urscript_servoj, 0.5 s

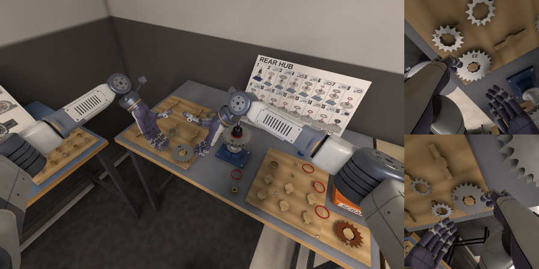R joints 71 9 -78 68 99 -62 131, 569 171 136, -16 97 -21, 3 -20 -98, 96, tips 15 -36 107, 21 130 106, 4 130 108, -12 131 104, -30 124 84. L joints 58 50 -55 74 109 -87 98, 571 233 134, -15 -97 -21, -3 -20 98, 96, tips 15 36 107, 21 -129 107, 4 -130 108, -12 -130 105, -31 -123 86. Torso joints 708. Base. Head 13 45. Camera 129 18 596, 68 16 -71, 23 -97 0
servoj([1.2423, 0.1528, -1.3552, 1.1942, 1.7284, -1.0816, 2.2843]) # right
rq_move(0) # right
set_thumb([0.015, -0.036, 0.107]) # right
set_index([0.021, 0.130, 0.106]) # right
set_middle([0.004, 0.130, 0.108]) # right
set_ring([-0.012, 0.131, 0.104]) # right
set_little([-0.030, 0.124, 0.084]) # right
servoj([1.0051, 0.8810, -0.9591, 1.2896, 1.9040, -1.5126, 1.7033]) # left
rq_move(0) # left
set_thumb([0.015, 0.036, 0.107]) # left
set_index([0.021, -0.129, 0.107]) # left
set_middle([0.004, -0.130, 0.108]) # left
set_ring([-0.012, -0.130, 0.105]) # left
set_little([-0.031, -0.123, 0.086]) # left
set_torso([0.708])
set_base([0.000, 0.000, 0.0000])
set_head([0.2288, 0.7921])

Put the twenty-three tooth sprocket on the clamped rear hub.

servoj([1.1859, 0.1287, -1.3598, 1.1251, 1.7161, -1.0601, 2.2163]) # right
set_index([0.021, 0.130, 0.107]) # right
set_middle([0.005, 0.130, 0.109]) # right
set_little([-0.030, 0.125, 0.083]) # right
servoj([0.9585, 0.8475, -0.9675, 1.2378, 1.8795, -1.4731, 1.6460]) # left
set_thumb([0.014, 0.036, 0.106]) # left
set_index([0.021, -0.130, 0.107]) # left
set_ring([-0.012, -0.131, 0.104]) # left
set_little([-0.031, -0.125, 0.083]) # left
set_base([0.000, 0.000, -0.0002])
